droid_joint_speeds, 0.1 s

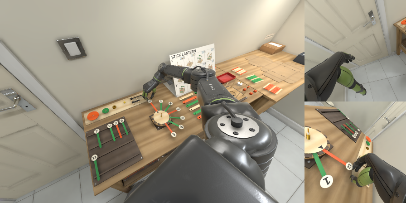R joints 66 53 -84 46 132 -72 -100, 513 -401 28, 2 6 -100, 21 98 6, 18, tips 15 30 124, 23 63 125, 6 63 125, -10 40 66, -22 39 60. L joints -24 73 69 114 86 -100 8, 325 493 344, 0 0 -100, -100 0 0, 96, tips 15 12 123, 21 -106 124, 4 -106 125, -13 -107 122, -28 -104 102. Torso joints 445. Base. Head -41 48. Camera 82 -52 607, 50 -44 -74, -66 -75 0

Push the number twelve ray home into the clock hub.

[-0.01, 0.02, 0.01, 0.02, 0.01, 0.02, 0.01, 0.81, 0.000, 0.000, 0.000, 0.000, 0.000, 0.000, 0.000, 0.000, 0.000, 0.000, 0.000, 0.000, 0.000, 0.000, 0.000, 0.00, 0.00, 0.00, 0.00, 0.00, 0.00, 0.00, 0.00, 0.000, 0.000, 0.000, 0.000, 0.000, 0.000, 0.000, 0.000, 0.000, 0.000, 0.000, 0.000, 0.000, 0.000, 0.000, 0.000, 0.000, 0.000, 0.00, 0.00, 0.00]
